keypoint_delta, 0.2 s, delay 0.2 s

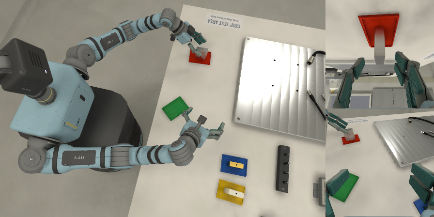R 162 739 205, 49 60 64, 82 -7 -56, 120. L 182 848 602, 71 68 -16, 22 0 98, 65. Camera 935, -1 95 31, 100 1 0

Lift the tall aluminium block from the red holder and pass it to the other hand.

R500500500496501503504500498 L515521496499499501500499501
